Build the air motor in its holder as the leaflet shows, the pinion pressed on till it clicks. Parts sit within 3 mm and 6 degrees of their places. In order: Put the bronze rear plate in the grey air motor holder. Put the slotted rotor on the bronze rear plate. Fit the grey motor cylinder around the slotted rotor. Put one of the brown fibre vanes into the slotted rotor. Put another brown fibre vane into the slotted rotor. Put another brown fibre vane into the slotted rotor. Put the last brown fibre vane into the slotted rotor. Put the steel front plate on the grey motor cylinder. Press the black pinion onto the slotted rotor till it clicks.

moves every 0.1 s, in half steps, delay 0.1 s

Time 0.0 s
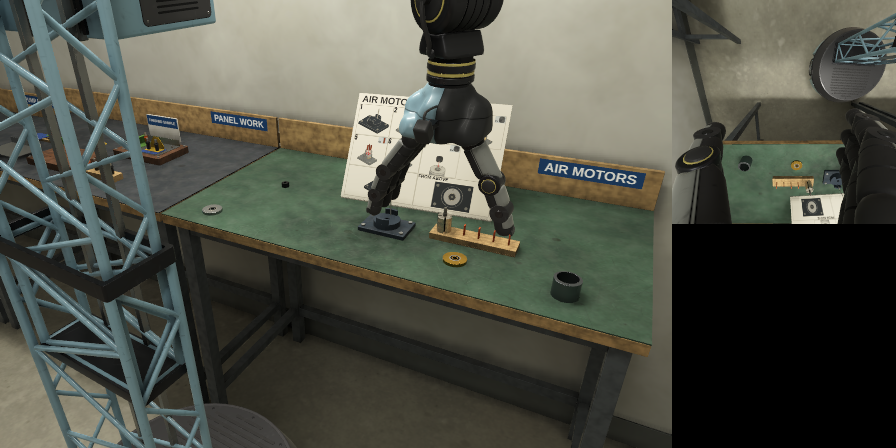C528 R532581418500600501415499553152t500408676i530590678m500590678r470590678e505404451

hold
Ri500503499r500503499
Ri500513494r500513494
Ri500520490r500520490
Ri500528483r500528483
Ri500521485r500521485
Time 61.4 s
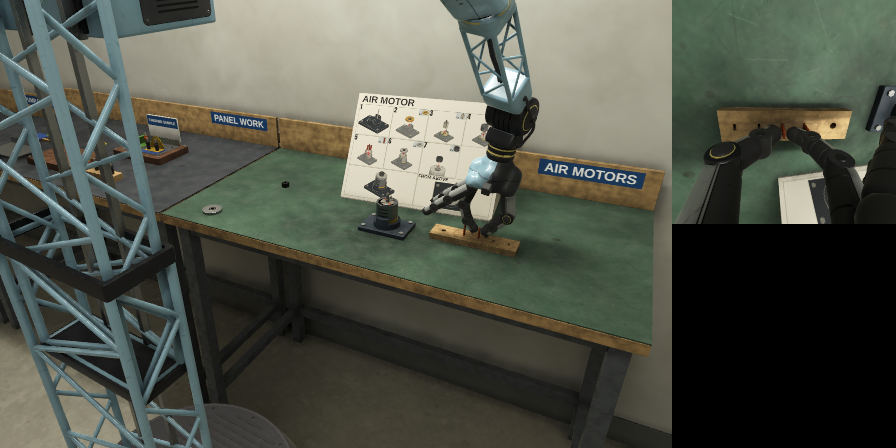C528 R578643517488599506413487548004t500485676i530625657m500512678r470625657e529492455

Rt500505500m500495500
Rt500503499i500499501m500495498
Rt500508496i500496503m500486493r500496503
Rt500513493i500492506m500478488r500493506
Rt500514493i500493506m500478488r500493506
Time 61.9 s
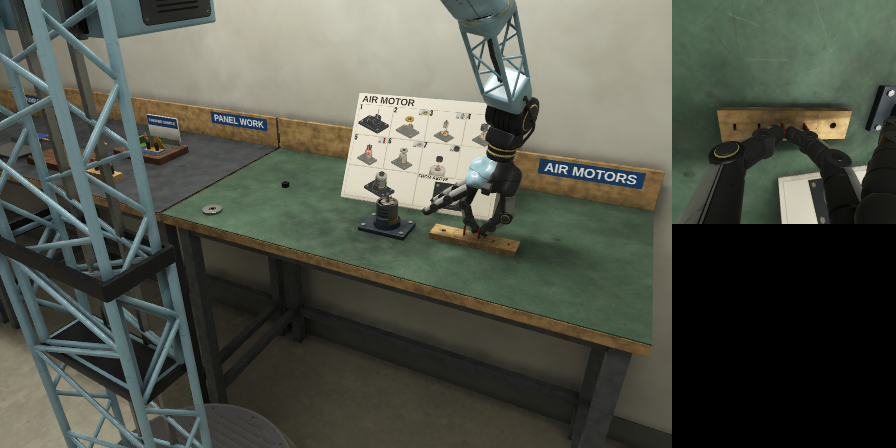C528 R578643517488599506413487548000t500488676i530623658m500510678r470624658e529492455

R500498502t500514493i500492506m500478489r500492506
R500484502i500492506r500492506
R496466502500504500500i500492506r500492506
R482450507500514500500i500492505r500492505e501448484
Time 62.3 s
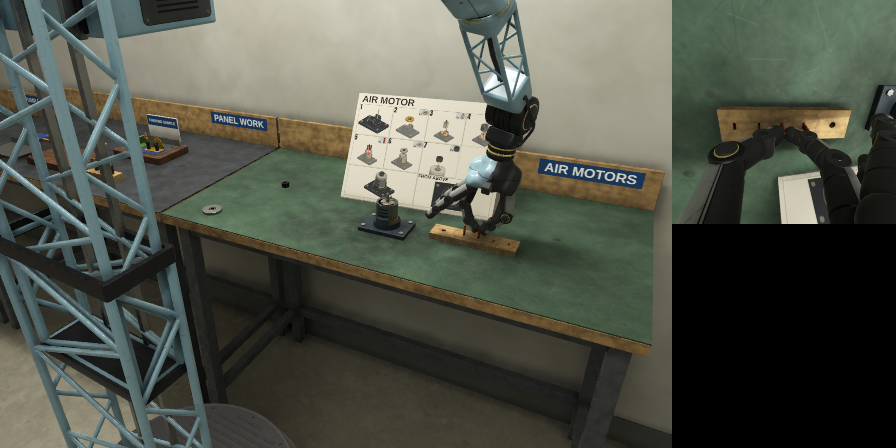C528 R578642518488599506413487548000t500489675i530613666m500509678r470614666e529491455

R461440517500522500500i500492505r500492505
R439438528500530500500r500493504
R421442537500536500500i500494503r500493504
R411448541500538502500e497410524
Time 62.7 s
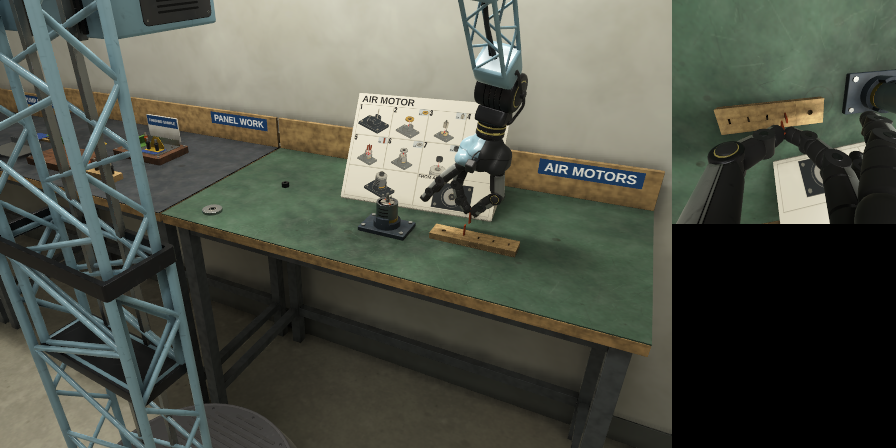C528 R570630521490599508422488561000t500489675i530604672m500509678r470605672e530475453

R409454541500538502500i500496502r500495502
R405460543502538502500i500495502
R404466545502538502500r500497501
R409476543500536504500i500496502r500496501
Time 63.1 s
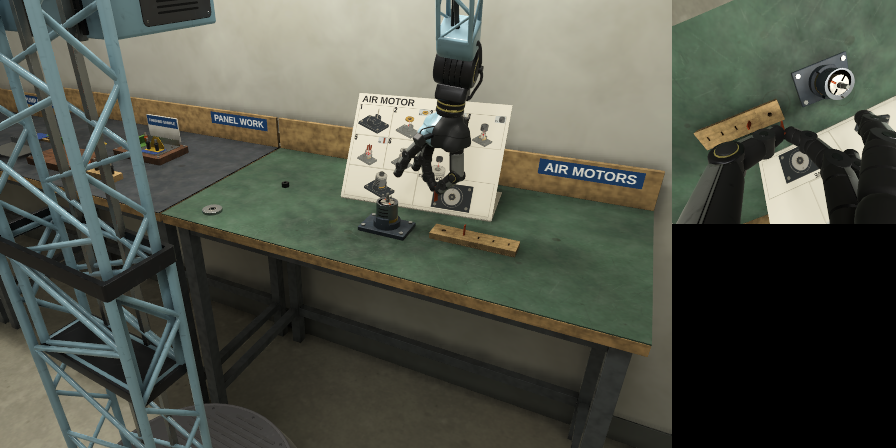C528 R550620530494599511442487581000t500489675i530599675m500509678r470598675e529455464

R417486539500532504500e485444598
R431500532500526502500e483460599
R447512524500520502500
R470518513500512502500
